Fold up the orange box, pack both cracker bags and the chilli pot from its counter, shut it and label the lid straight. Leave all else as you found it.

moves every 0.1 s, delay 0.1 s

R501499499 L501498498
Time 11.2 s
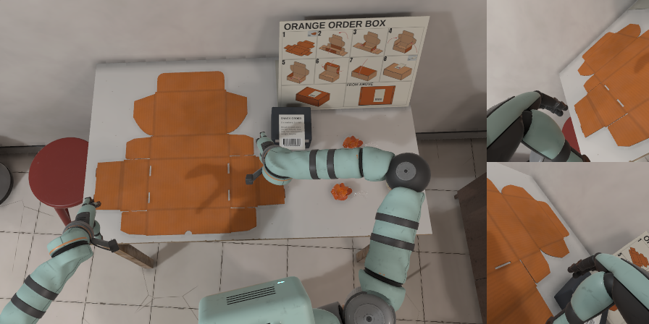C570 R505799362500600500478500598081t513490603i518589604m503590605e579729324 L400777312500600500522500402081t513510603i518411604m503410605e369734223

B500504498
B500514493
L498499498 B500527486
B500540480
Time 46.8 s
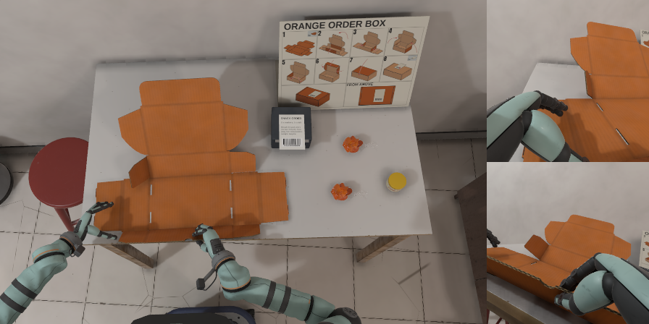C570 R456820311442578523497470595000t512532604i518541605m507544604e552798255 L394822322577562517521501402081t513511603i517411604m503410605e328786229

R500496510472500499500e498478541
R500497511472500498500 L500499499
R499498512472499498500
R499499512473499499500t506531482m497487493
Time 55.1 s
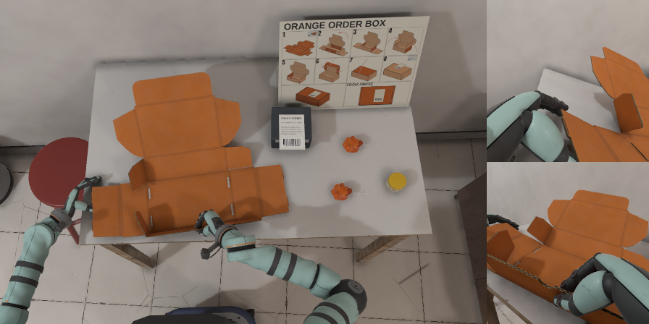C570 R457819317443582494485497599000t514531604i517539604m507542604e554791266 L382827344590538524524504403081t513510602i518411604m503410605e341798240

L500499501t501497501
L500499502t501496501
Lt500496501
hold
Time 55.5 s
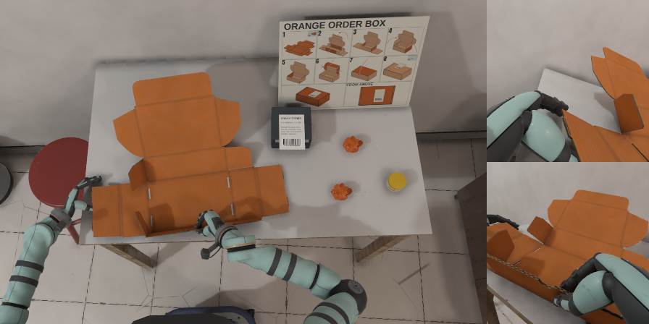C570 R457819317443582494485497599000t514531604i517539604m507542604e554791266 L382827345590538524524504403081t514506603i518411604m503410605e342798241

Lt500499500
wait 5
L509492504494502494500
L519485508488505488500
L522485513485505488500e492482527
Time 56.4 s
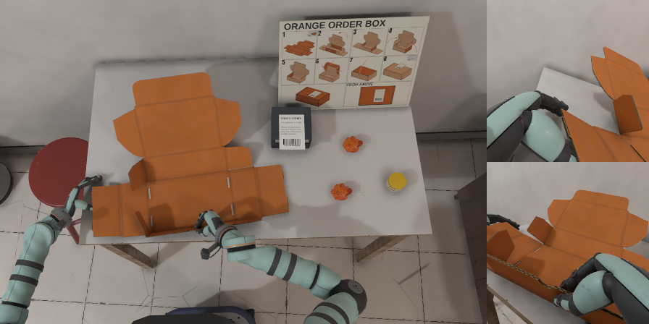C570 R457819317443582494485497599000t514531604i517539604m507542604e554791266 L384825345592533519522497402081t513505603i518411604m503410605e340796245

L522488517484503489500e495481531
L522490519483503489500
L524490518482503489500
L526491516480502490500
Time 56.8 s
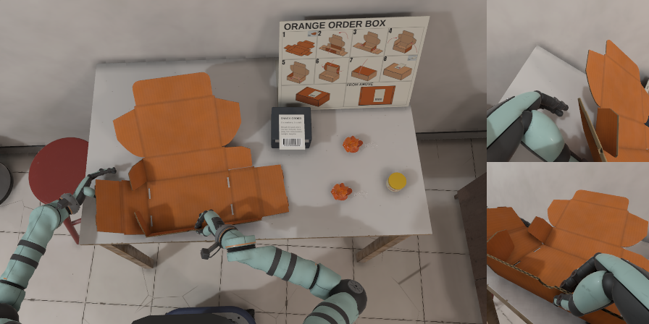C570 R457819317443582494485497599000t514531604i517539604m507542604e554791266 L394819352598519507513469406081t512506603i518411604m503410605e341789258

L526492514480503490500t503499501
L526495511485506490500
L526497509492509492500
L526499508496510493500
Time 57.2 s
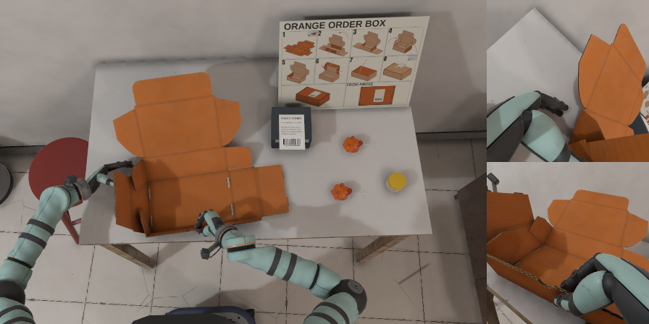C570 R457819317443582494485497599000t514531604i517539604m507542604e554791266 L406816357600504496499446416081t513507603i518411604m503410605e348786270

R500507501498500499500 L524498506498510493500t502498500
R500506501492500499500 L517492497503506497500e512507503
R501506501487501498500 L510486488509502501500i499500500
R501506502484501496500 L505485483509500503500
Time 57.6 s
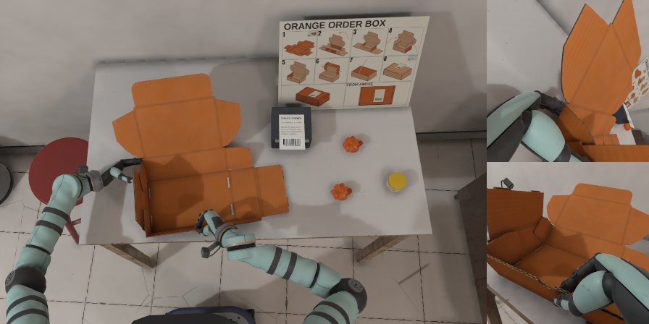C570 R457819317443581488485504599000t514530604i517539604m507542604e554788269 L414814357599498484485448416081t514506603i518410604m503410605e353789272

R500505504483501496500 L504486481506499502500
R500505505483500497500 L504487480503499501500i500502501
R501506505484499497500 L505489481499497501500t499500500
R501505502489499497500 L509493488495488506500
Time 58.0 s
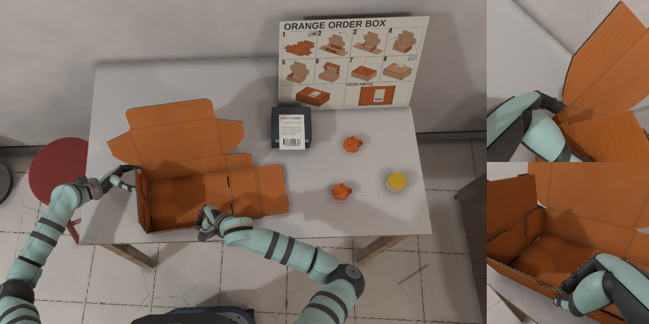C570 R457819319446579472487525596000t513531604i517540605m507543604e551783277 L416809349599502486489454412081t515505603i517410604m503409605e345788264

R501505500 L512497496493480511500
R502505498497500499500 L510499498498482509500m501503500
L507500498503488506500
R501505498 L508502498505492505500
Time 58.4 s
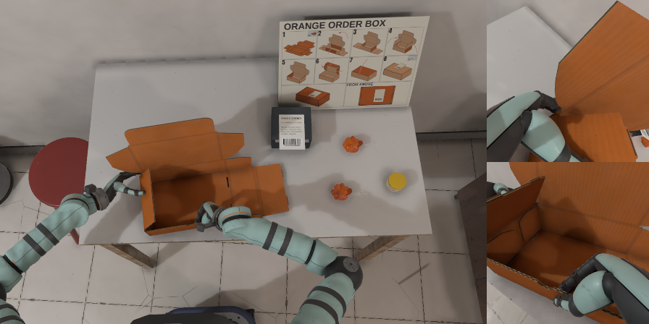C570 R457819319447578467487531594000t513531604i517539604m507543604e551781278 L419809348599513509515450415081t514507603i517411604m504410605e335774267

L508503500505492506500m500502500e513536484
L506505501507490507500t498499500
L506509501511488508500m499500500
L505512500512487508500t497498500
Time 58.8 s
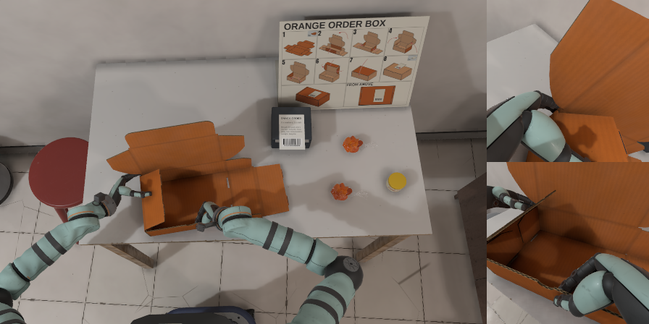C570 R457819319447578467487531594000t513531604i517539605m507543604e551781278 L421811348595520523529460413081t515507603i517410604m504412605e342791258

L502509500507491506500m500499500
Lt496498500
hold
Lt496499500i500502501
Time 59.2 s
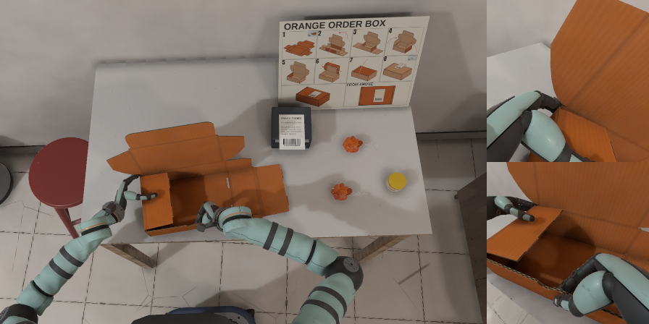C570 R457819319447578467487531594000t513531604i517539604m507543604e551782278 L422813348591523534540470413081t515506603i518410604m504411605e348798253

Lt496499500
Li500502501
Lt496498500
Lt496498500
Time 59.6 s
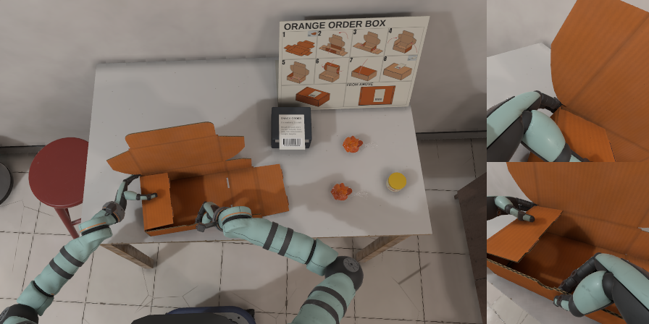C570 R457819319447578467487531594000t513531604i517539604m507543604e551782278 L421813348591523534540470413081t514507603i518411604m504411605e348799253

Rt504533481 Lt495498500
R501506499498499499500t505534481i498480488 L498501499496496507500
R502507499497499499500 L495500498490491517500
R502508498496498499500 L494498496487488522500e512502511
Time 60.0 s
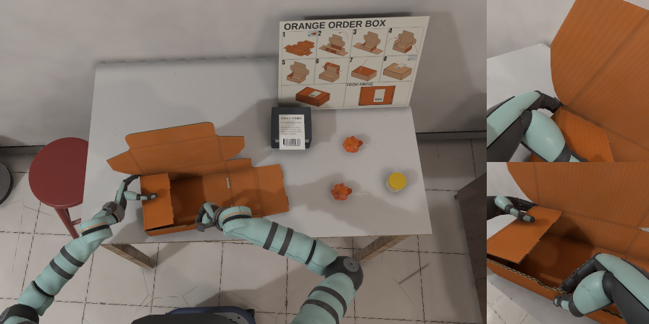C570 R457819319447577466486532594000t513531604i517539604m507543604e551781279 L420814347586536537549469418081t513506603i518412605m504411605e350800253

R503509498496498499500 L494497496488486522500i499501500e515502516
L494497496489486521500i500499499
L495497496490486521500t497496502i500501500m500502500
L498497495492487516500t499489502i500503500m500506500
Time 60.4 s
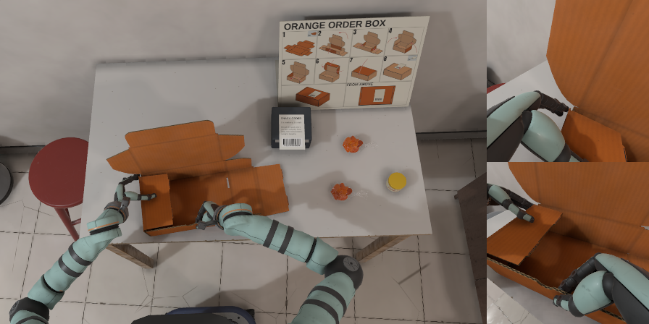C570 R457819319447577464485534593000t514531604i518539604m507543604e551781279 L417813346564563544570474434081t513507603i518415605m504411605e358801260

L501499493495489510500t499489502i500502500
L502500493496490507500t499492501i500500499m500506500
L502501493496489506500t498494500m500506500e533514495
L503502493496489505500t498495500m500506500e539516491
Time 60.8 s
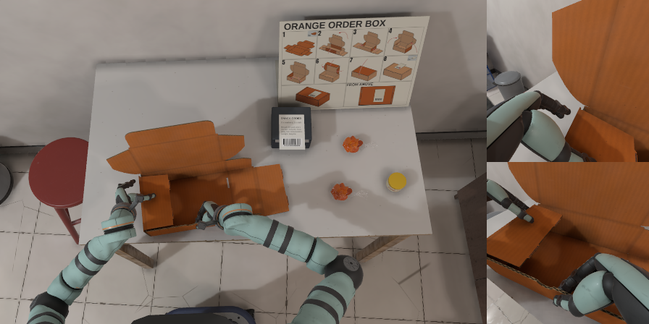C570 R457819319447577464485534593000t514531604i518540604m507543604e551781279 L416813343547574548584480449070t515501605i517420607m504418605e370806260

L503502493496489505500t497495500i500494498m500506500e536512492
L504503493497490505500t497494500i500492498m500505500e530508494
L505504493498491504500t496494500m500505500e526507494
L504504493498492502500t496495500m500505500e523506494
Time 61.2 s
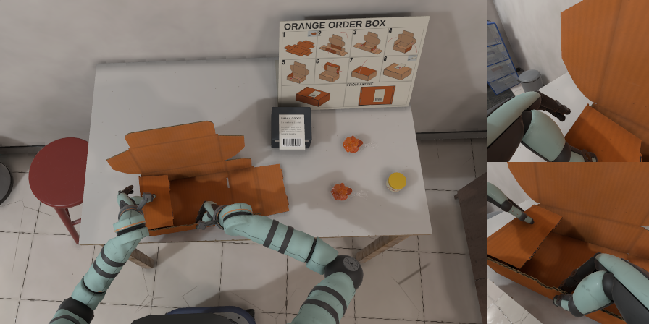C570 R457819319447577464485534593000t514531604i518540605m507543604e551781279 L417813340535579550592483464063t517496605i517416606m504425605e384810257

L504504493497492502500t495495500m500505500
L504503494497493502500t495495500m500505500
L505503494498493503500m500505500
L505504493498493505500t495496500m500505500
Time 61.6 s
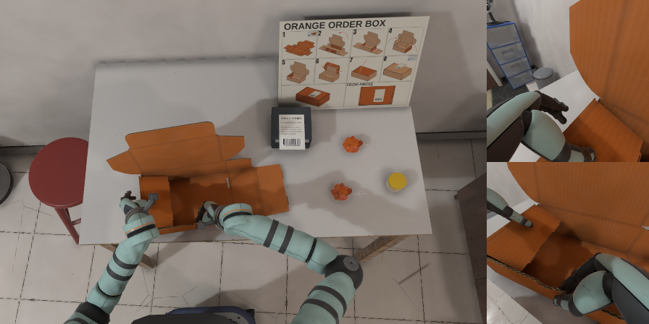C570 R457819319447577464485534593000t514531604i518540605m507543604e551781279 L418814337527581552596484475058t518492605i518413605m504431605e393811255

L505505494497494506500t495496500m500505500
L504505495497494508500m500505500e511498502
L504504495497495509500t495501500m500505500e507497504
L504505496497496508500m500504500e506497504
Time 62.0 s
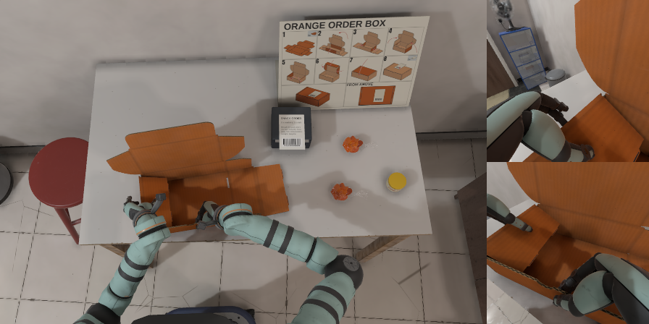C570 R457819319447577464485534593000t514531604i518540605m507543604e551781279 L419816334514585551599493486053t518490605i518413605m504437605e398811255

L504506496497496506500m500504500e505498503
L503507496498498504500t495501500m500504500
L501508497m499504500
L500509498m499504500
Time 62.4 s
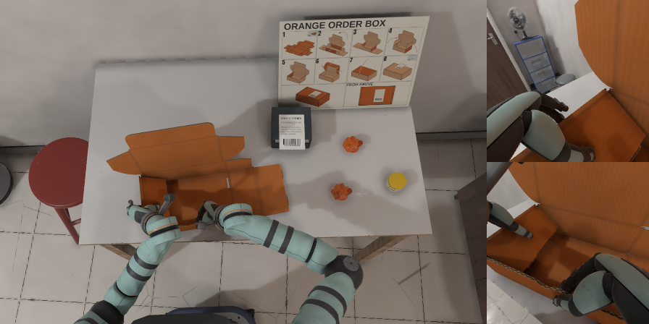C570 R457819319447577464485534593000t514531604i518540605m507543604e551781279 L419817332505587550600500490053t517493605i518413605m504442605e399811255

L501509497t496500500m500504500
L501508497t496500500m500504500
L501507498t496500500m500504500
L501506498t496500500m500504500
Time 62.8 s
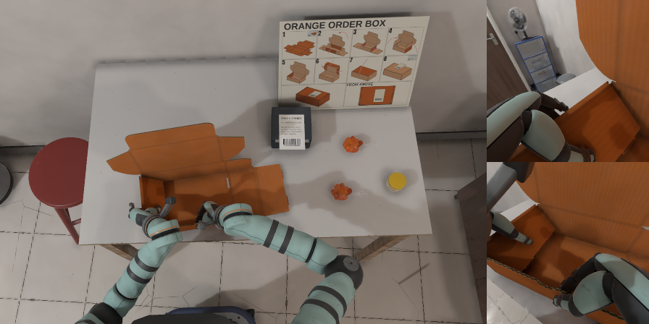C570 R457819319447577464485534593000t514531604i518540605m507543604e551781279 L419820331505587549600500490052t516494605i518413605m503446605e398811254

L500506498t497500500m500505500
Lt497498500i500501501m501500500
L500501499499500500500t498482499i500511503m500503498
L500500498499499500500t499468494i500520503m500507496
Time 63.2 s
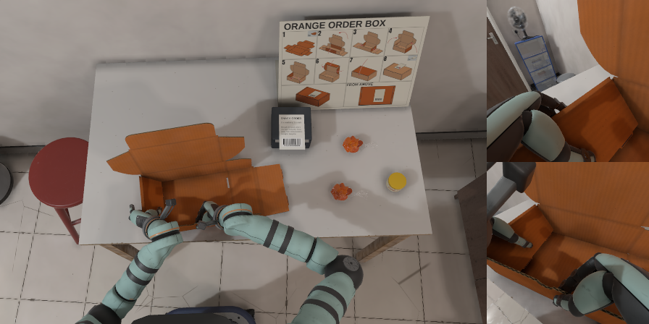C570 R457819319447577464485534593000t514531604i518540605m507543604e551781279 L419822331505587549600500490052t516495605i517414605m504449605e398812253

L500499498t500462491i499524503m500511495
L500497498t501473492i499518501m501511495e498500501
R502508498 L499496498t501477492i500516496m501518493
L498497499500499500500t502470488i500520491m502525491
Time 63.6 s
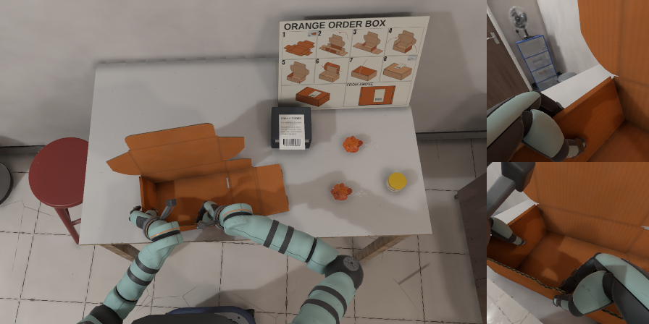C570 R458819319447577464485534593000t514530604i518539604m507543604e551781279 L419821330504587549600500491020t515477603i517438609m504450604e398812253

Lt502468487m501527489
L500498500500500500500t502466485i500508495
Lt503465484i500504498m503525486
Lt503468485m503525485
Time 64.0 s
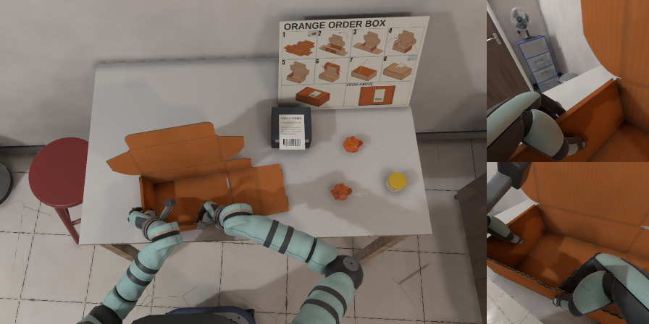C570 R458819319447577464485534593000t514531604i518539604m507543604e551781279 L419821329503587549600501492009t514474604i517451602m503455608e398812253

Lt503471486i500505498
Li500504499m503524484
L501503501
L501508501t504473486m503525483
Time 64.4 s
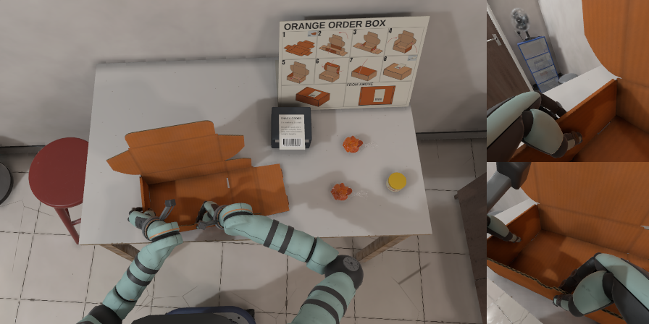C570 R458819319447577464485534593000t514531604i518539604m507543604e551781279 L419821330503587549600501492003t514470603i517452602m503456607e398812253

L501512501i500503499m503525483
L501516501
L501518502t501471484i500505498m502519490
L501517503e499502496
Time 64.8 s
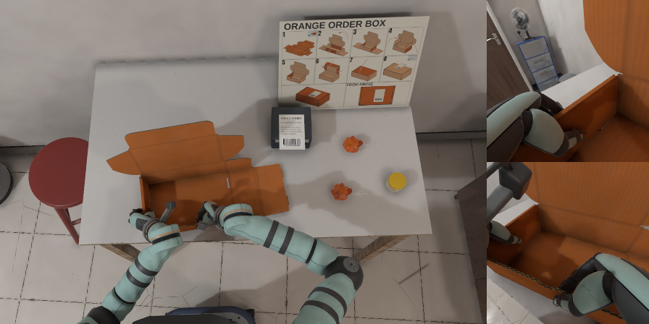C570 R458819319447577464485534593000t514531604i518540604m507543604e550781279 L419824329503587550600501492002t519469603i517452602m503456607e397812252

L501514503
Lt499475488i500504498m502515492
Lt499488495i500502499m501508496
L500509503t499501500i500501500m500501500
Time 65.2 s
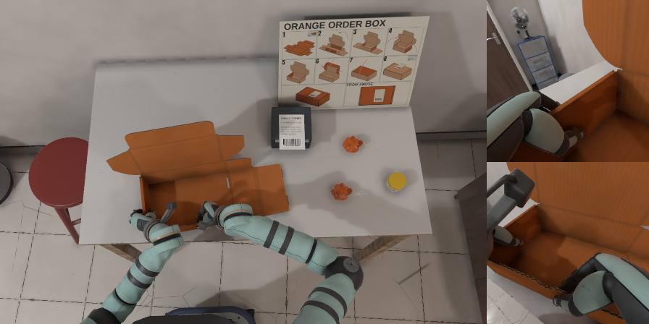C570 R458819319447577464485534593000t514531604i518540604m507543604e550781279 L419825329503587550600501492002t520468602i517451601m502455608e397812251

L500506503t499502500i500499500m501500499
L501502502t499502500m500499499
L501499501t499502500i500498500m500498499
L501497500t500503500i500496501m500497500
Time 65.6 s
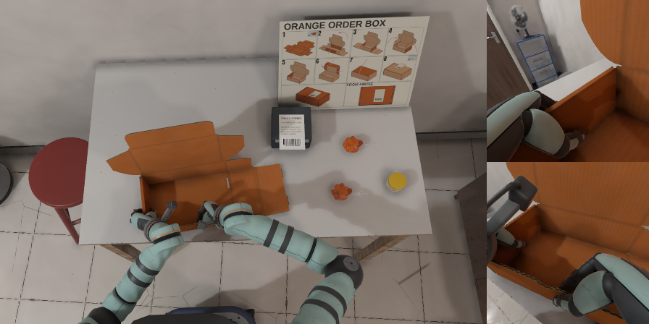C570 R458819320447577463485534593000t514531604i518539604m507543604e551781279 L419826330504587549600500492008t520471602i517450602m502452607e397812251

Lt496511501i500485503m500489499
Lt495510502i500485503m501486498
Lt495507502i501489502m501489498
Lt496503501i501497501m501495499
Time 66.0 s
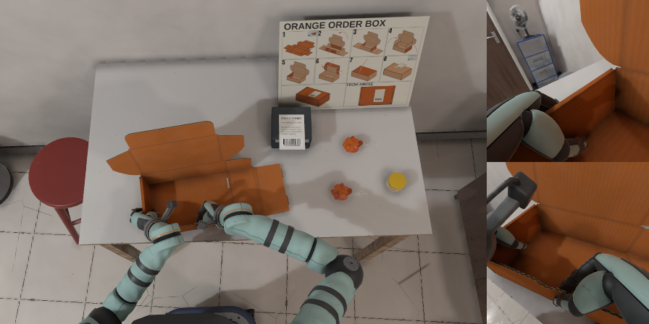C570 R458819319447577463485534593000t514531604i518539604m507543604e551781279 L419825330504587549600500492031t515481604i517435605m503440606e398812251

Li501501500
Li500503500m500501500
Li500504500
Li500504500
hold
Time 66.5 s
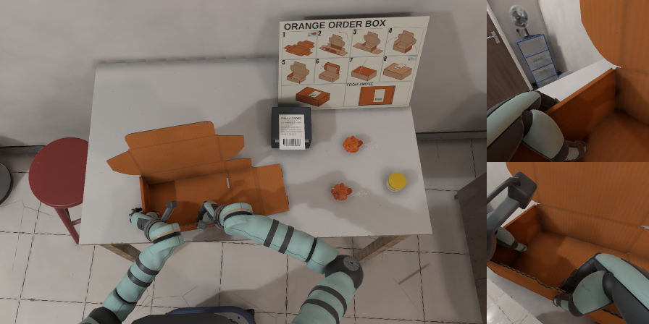C570 R458819319447577463485534593000t514531604i518539604m507543604e551781279 L419826330504587549600500492030t513482604i518438605m503440605e398812251

hold
R502506497t502524490i498486493m497493497 L500487498501501497500
R502504497t500506498i500497498m499498499 L499475497501502495500e498499503
R502502497498499499500t500499500i500501500m501500500 L498470498500505494500e497498506
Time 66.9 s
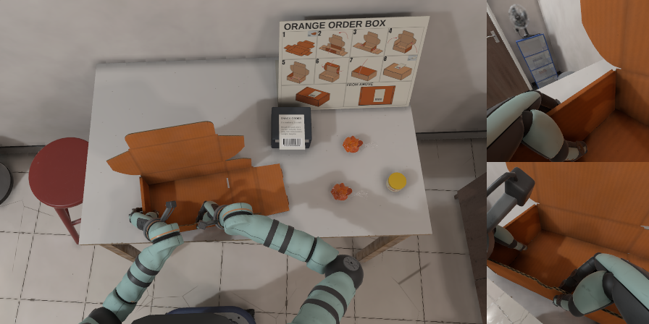C570 R458819319447577463485534593000t514530604i518540605m506544605e551781279 L419820329508586550599496490029t513482604i518440605m503440605e398812251

R501500498t500499500i500501500m501501500 L499469499500508494500e498498505
R501498498499499499500t500499500i500502500m501502500 L501468498500515495500
R501493498t500499500i500502500m501503500 L503469497500523496500
R502481499t499495500i500513501m501508500 L508479495500527496500
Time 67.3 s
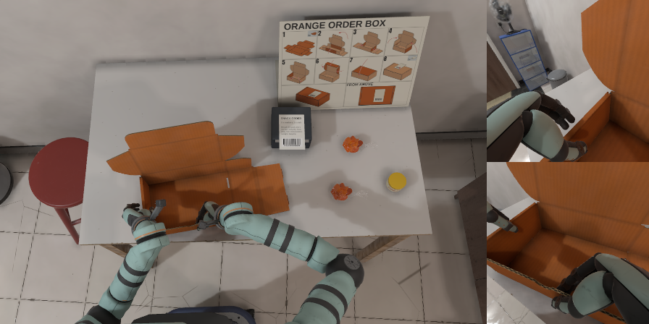C570 R459819319448577462484535592005t514527605i518542605m507545604e551780279 L420809329523586546596489473029t513482604i518440605m503440605e395812253

R505470501t499488499i500519500m499514500 L514490493500528497500e468498507
R510467503501499501500t499484499i500518500m498514500 L517495491500529497500e463495508
R518471507502498502500t500499500i499503500m497503501 L517497491499530497500e463493508
R534480515505496505500t500499500i499502500m498502500 L518497491499531496500e465491509
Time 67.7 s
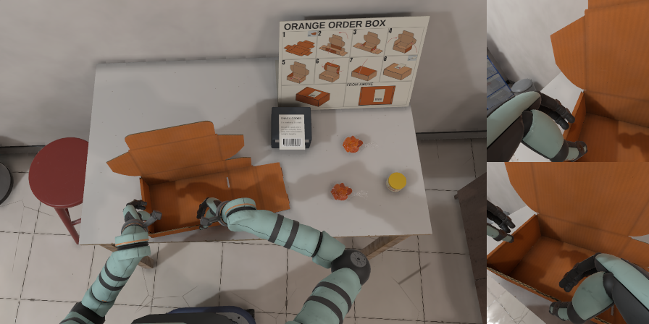C570 R462807320448577462483534593032t513515604i518559605m507559605e556772280 L427804325544584531575485435029t513482604i518440605m503440605e381810256

R549490521509494509500t500497500i500506500m498506500 L519497491499531496500e468489510
R555496524510495511500t500489500i500513500m498513500 L520497492499530496500e473488510
R553500525510496511500t500484500i500517500m499517500 L520497492499529496500i500499500
R547509525509498512500t500482500i500518500m499518500 L520499492499523497500t500496500i500502500m500502500
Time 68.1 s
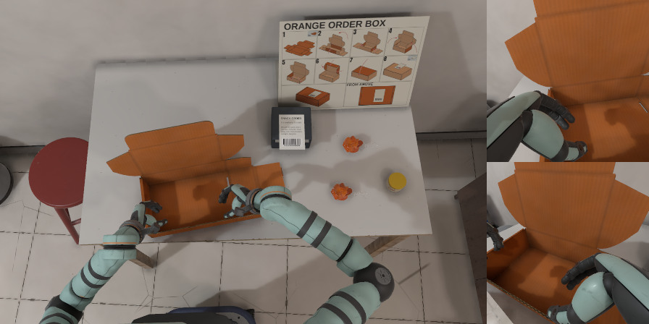C570 R483803330441574468473520594044t513511605i518567605m504567605e568770268 L436803321557582507537481409029t513482604i518440605m503440605e369806260

R541517525508501513500t500482499i500518499m500519500 L520502491499516498500t500499500i500501500m500501500
R535523524506502515500t500487499i500514499m500514500 L522506490499509499500t500496499i500503499m500502499
R529525520505503515500 L522508490t500501500i500500501m500499500
R516516511503502509500 L513505493500501499500i500499500m500499500
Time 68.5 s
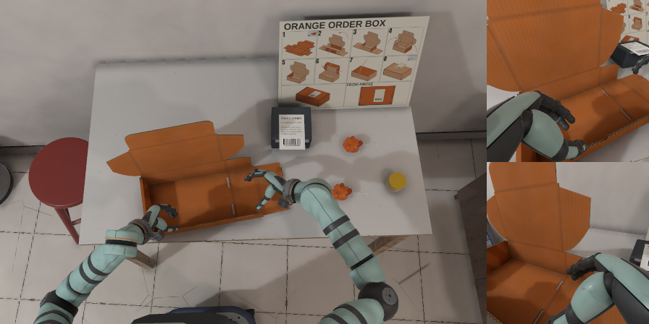C570 R500810341426562476471503596081t513491604i518588604m504588605e565781261 L445805317559581493517480404025t513479604i518442605m503442605e372806261

R503505502 L504501497
R498500499
L498499499
hold
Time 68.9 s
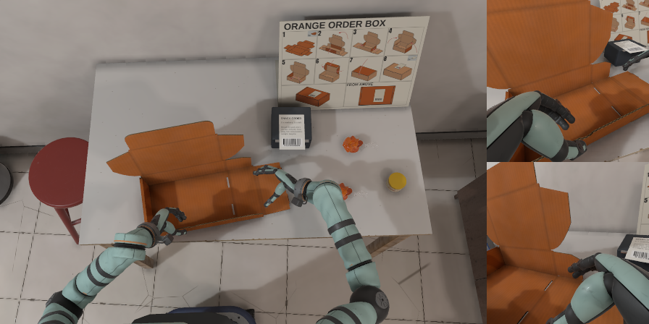C570 R503813343422559478472500596081t513490603i518589604m504589605e564783261 L448806316559580493516479404027t513480604i518440605m503440605e373806261

R499499499
R498498499
R497498499
hold
